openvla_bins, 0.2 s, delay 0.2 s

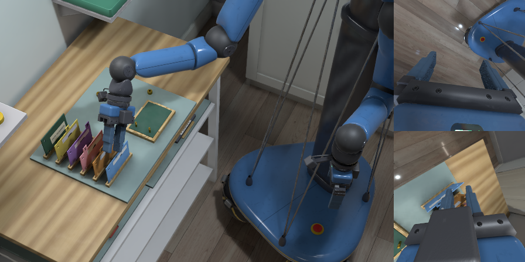R -238 47 1852, -15 97 17, -65 3 -76, 28. L 374 159 1793, -2 63 78, 11 -77 63, 94. Base. Camera 1607, 0 -62 -78

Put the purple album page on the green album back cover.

121 114 139 117 154 136 77 128 128 128 128 128 128 255 128 128 128
